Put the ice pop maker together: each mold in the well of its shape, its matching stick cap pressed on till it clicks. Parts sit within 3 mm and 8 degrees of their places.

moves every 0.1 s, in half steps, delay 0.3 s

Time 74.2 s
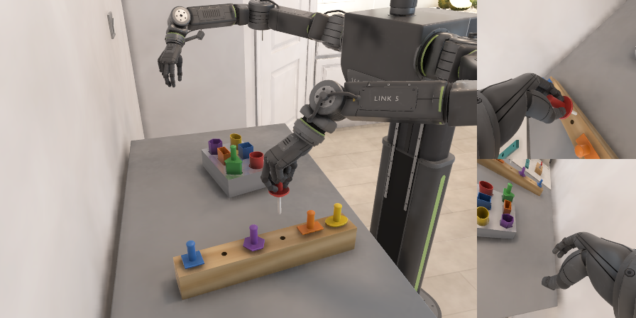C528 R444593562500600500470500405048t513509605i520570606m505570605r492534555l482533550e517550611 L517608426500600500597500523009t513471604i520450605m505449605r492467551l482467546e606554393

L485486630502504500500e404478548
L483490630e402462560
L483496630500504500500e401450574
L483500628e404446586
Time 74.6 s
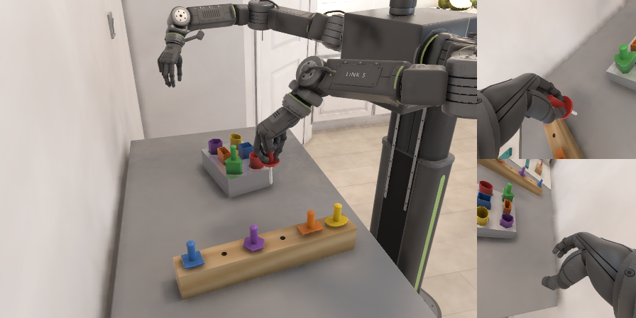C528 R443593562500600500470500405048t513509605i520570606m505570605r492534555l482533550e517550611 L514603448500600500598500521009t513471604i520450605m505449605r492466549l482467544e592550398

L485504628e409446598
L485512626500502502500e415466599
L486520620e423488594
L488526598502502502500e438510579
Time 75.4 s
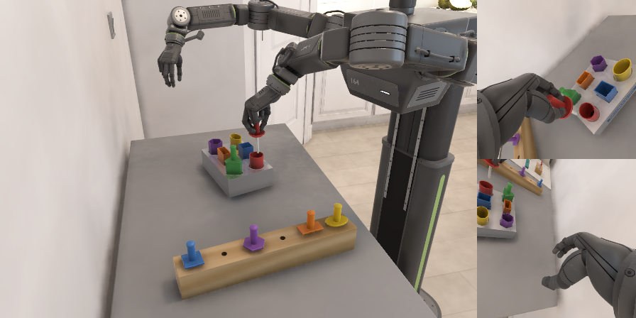C528 R443593562500600500470500405048t513509605i520570606m505570605r492534555l482533550e518550611 L508606492500600500598500519009t513471604i520450605m505449605r492466548l482466544e561538428

hold
L502498500
hold
hold
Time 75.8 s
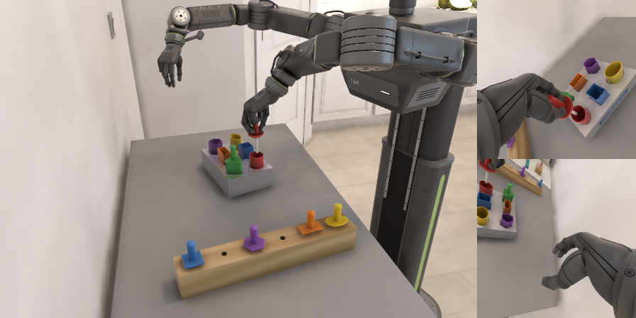C528 R443593562500600500470500405048t513509605i520570606m505570605r492534555l482533550e518550611 L507608495500600500598500518009t513471604i520450605m505449605r492466548l482466544e558540432

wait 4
L504500498
hold
hold
hold
L506520499500500504500
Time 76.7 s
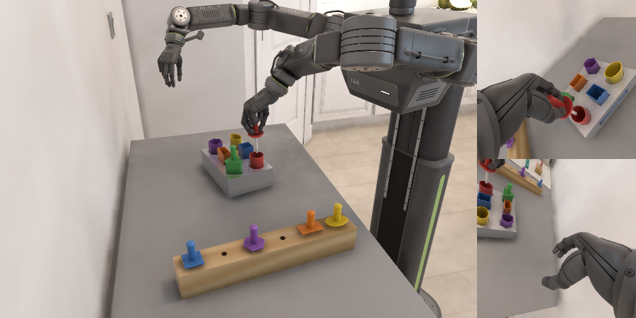C528 R443593562500600500470500405048t513509605i520570606m505570605r492534555l482533550e518550611 L507608495500600500598500518009t513471604i520450605m505449605r492466548l482466544e558540432

L508544499501500508500
L508568499501500508500
L506580499501500506500e485550508
L504572500500500504500
L502556500
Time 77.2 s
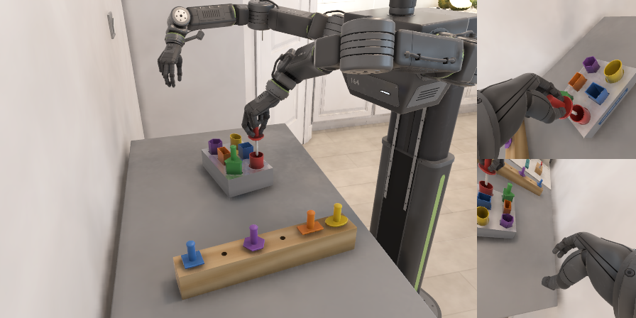C528 R443593562500600500470500405048t513509605i520570606m505570605r492534555l482533550e518550611 L508611495498600500598501518009t513471604i520450605m505449605r492466548l482466544e558542432

L502540500
L504532498i498507498m501505498r499499499l500499499
L504528498
hold
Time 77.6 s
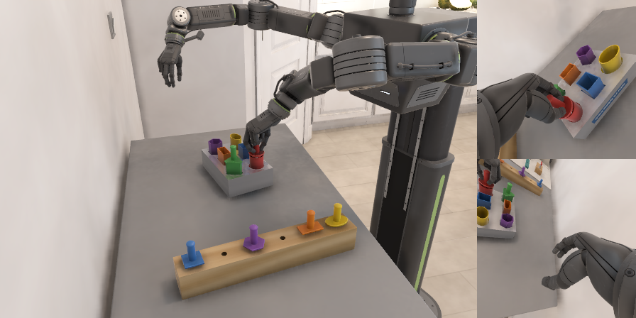C528 R443593562500600500470500405048t513509605i520570606m505570605r492534555l482533550e518550611 L508624495496600500598504518009t513471604i520450605m505449605r492466548l482466544e555550433

hold
Lt501491498i499507498m500505498r500499500
hold
L504524498t501493499i499505499m500503499
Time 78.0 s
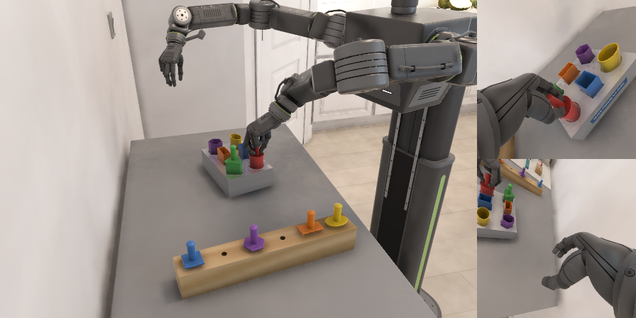C528 R444592562500600500470500405048t513509605i520570606m505570605r492534555l482533550e517550611 L508625495494600501598505518009t512470603i520449605m505448605r491465547l482465543e555551433

L504512498t500498500i499502500m500501500
L502498498t500501500i500499500m500499500r500501500
L502496498t500502500i500499500
Lt500503500i500498500m500498500
Lt500503500i500497500m500497500
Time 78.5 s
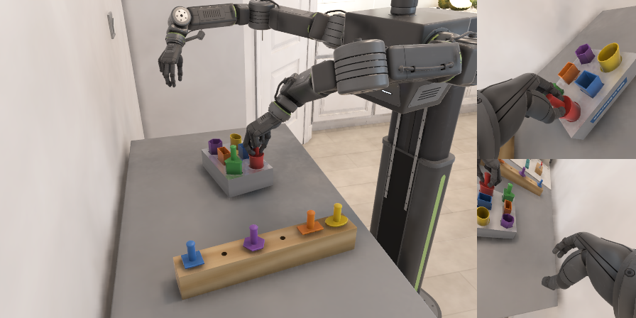C528 R444593562500600500470500405048t513509605i520570606m505570605r492534555l482533550e517550611 L508625495495600501598505518009t513470603i520449606m505448605r491464547l482465543e555551433

L506492499t500507500i500492500m500494500r500500501l500500501
L504476500t500508501m500494500l501502502e502478502
L504454498t500503501i500498500m500498500r500500504l500501504
L504428498t500503501i500499500m500498500r500501503l500501503
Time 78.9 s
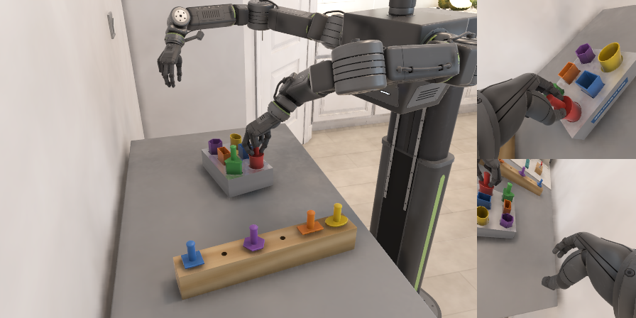C528 R443593562500600500470500405048t513509605i520570606m505570605r492534555l482533550e517550611 L508625495496600501598504518016t513474603i520446606m506445605r491465547l482465543e556551432

L505408491
L517412464500498500500r500500504l500500501e535444466
L527428433500496498500r500500504l501500501e553434450
L539454404500494498500l501500501e570438437
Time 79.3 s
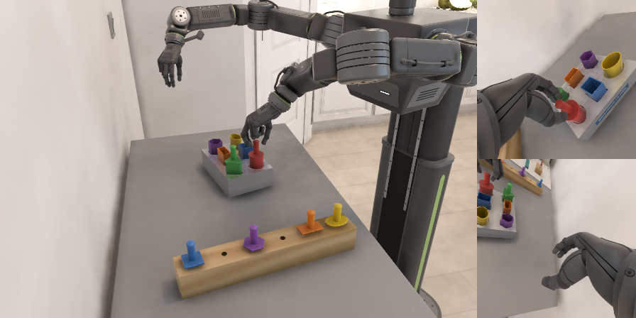C528 R443593562500600500470500405048t513509605i520570606m505570605r492534555l482533550e518550611 L508616495495600501598504518027t513480604i520441606m506440605r492466551l482467547e557546432

L543474389500494498500l500500501e579458428
L546492381500492498500r500500501l500500501e586482419
L546502379500492496500l500500501e590504417
L548510379500492496500l500500501e594522418
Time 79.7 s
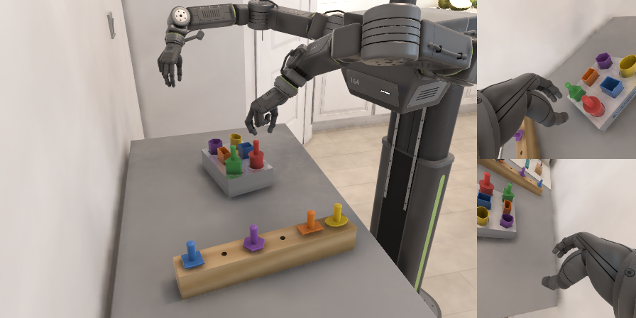C528 R443593562500600500470500405048t513509605i520570606m505570605r492534555l482533550e518550611 L512604483496600500598504521028t513481604i520440606m506440605r492466555l482467548e565535424

L548514379500492496500l500500501e601526424
L548520381500492498500
L546524381500492498500l501500501
L547528383500492498500
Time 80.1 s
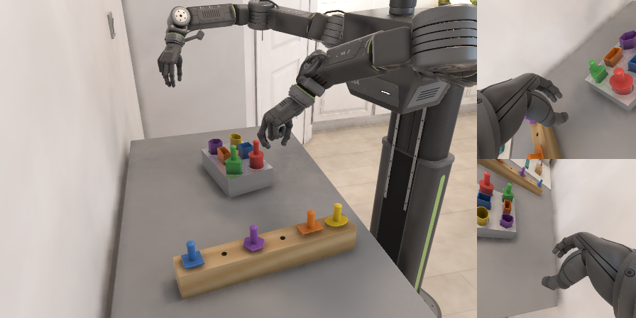C528 R443593562500600500470500405048t513509605i520570606m505570605r492534555l482533550e517550611 L519604461497600501597503525028t513481604i520440606m506440605r492466556l482467549e581534409

L545532383498492496500e599532462
L545538385498492496500e594536471
L542542393498492498500e590550475
L536542414e571554483
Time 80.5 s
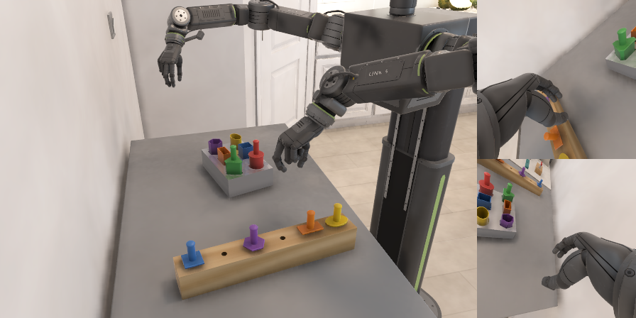C528 R443593562500600500470500405048t513509605i520570606m505570605r492534555l482533550e517550611 L527609440498600501596501529028t513481604i520440606m506440605r492466556l482467550e600540397

L526538437e551544489
L515524464500498500500
hold
hold
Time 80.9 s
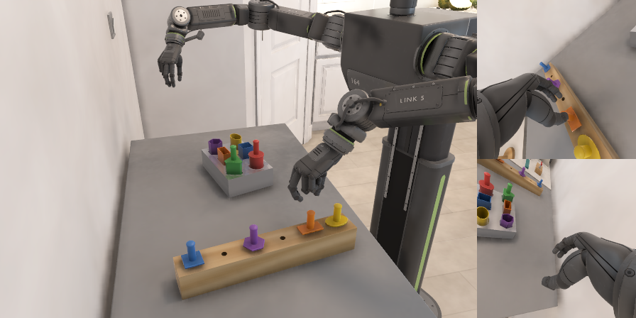C528 R443592562500600500470500405048t513509605i520570606m505570605r492534555l482533550e517550611 L533616423500600500594500533028t513481604i520440606m506440605r492466556l482467550e616548392

L502500500
hold
hold
hold
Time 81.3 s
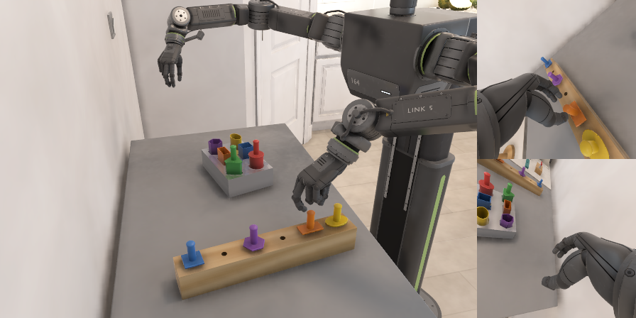C528 R443593562500600500470500405048t513509605i520570606m505570605r492534555l482533550e517550611 L534618420500600500594500534028t513481604i520440606m506440605r492466556l482467550e619551391

L502514500
L502530502
L502546502
L502552502t500497500i500504500m500502500
L502552500t500492500i500506500m500508500
L502546500t500490500i500506500m500511500
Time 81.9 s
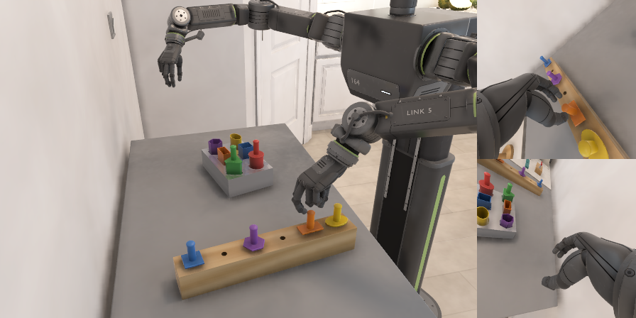C528 R443593562500600500470500405048t513509605i520570606m505570605r492534555l482533550e517550611 L534621420500600500594500534028t513481604i520440606m506440605r492466556l482467550e619552391

L504530500t500496500i500507500m500505500
Lt500496500m500504500
Lt500497499i499503499m500501499r500500499
Lt501493498m500502499r500500498l500500498
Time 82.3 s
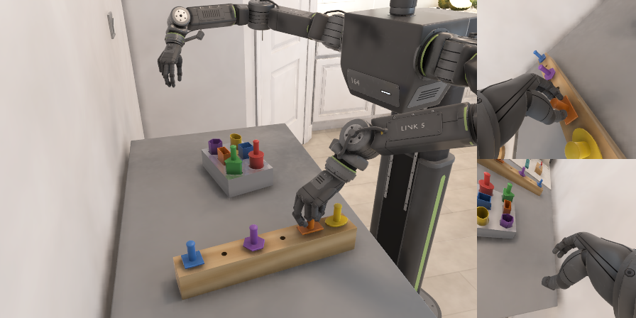C528 R443593562500600500470500405048t513509605i520570606m505570605r492534555l482533550e517550611 L534630420500600500594500533016t513474605i520446606m506447605r492466556l482467550e616556391

L502500500i499502499r500500497
L502496500t501493498i499504499m499502499
L502478500r500500498l501500498
L502454500t501493498i499506498m500504499r500500498e506476501
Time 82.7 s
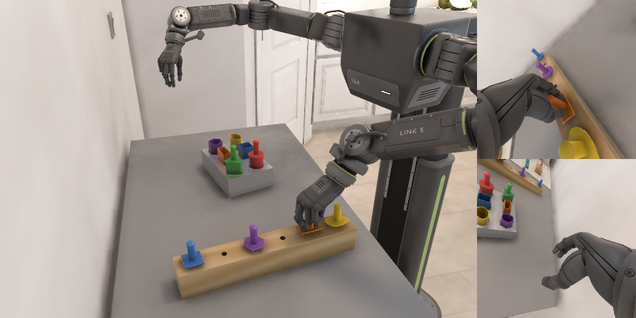C528 R443593562500600500470500405048t513509605i520570606m505570605r492534555l482533550e517550611 L534632420500600500594500534011t512472604i520448606m506449605r492466555l482467550e616557391

L502424500r500500498l500500498e512462503
L499402506500502500500
L487396527500510500500i499505499r500500498l500500498
L471404549500520500500t501491498r500500498
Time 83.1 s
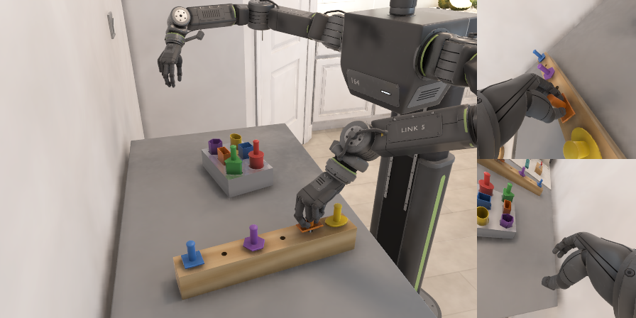C528 R443593562500600500470500405048t513509605i520570606m505570605r492534555l482533550e517550611 L534628420500600500594500534010t513472604i520448606m505450605r492466552l483467547e617556391

L461422568500532498500t501490497r500499498l500499498
L453438577500540500500t501491497
L452450581500544500500t501490497i499506498r500499499e437462516
L452458581500544500500t501489496i499507497m499505498r500499499l500499499e432464521
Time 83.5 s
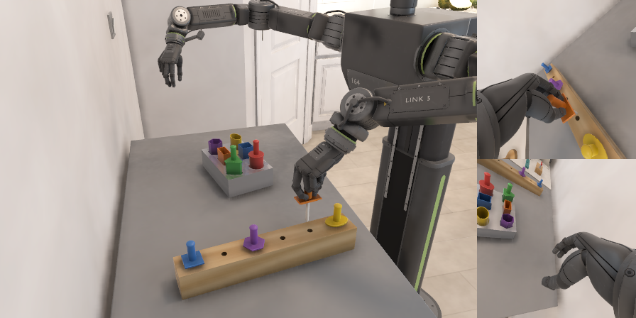C528 R444592562500600500470500405048t513509605i520570606m505570605r492534555l482533550e517550611 L532612424500600500596500529010t513472604i520449606m505450605r492467550l482467545e617548392

L452464583500546500500e428466525
L450468583500546502500i499507498e428472527
L450470583502546502500m500504498r499499499
L450474585502544502500
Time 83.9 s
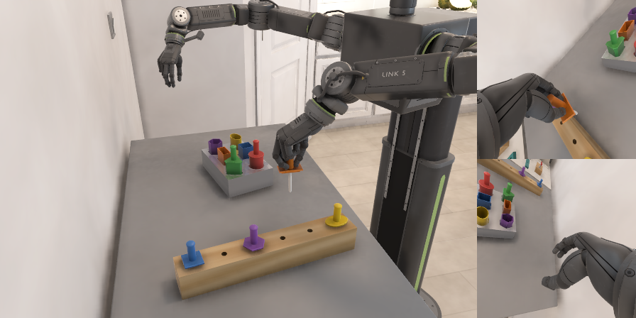C528 R443593562500600500470500405048t513509605i520570606m505570605r492534555l482533550e517550611 L523602438500600500600500504009t512471604i520449606m505450605r492465548l482466543e607541395

L448478586502544502500
L448480588500544502500
L448484588500546502500e422502544
L448486588500546500500e422506548
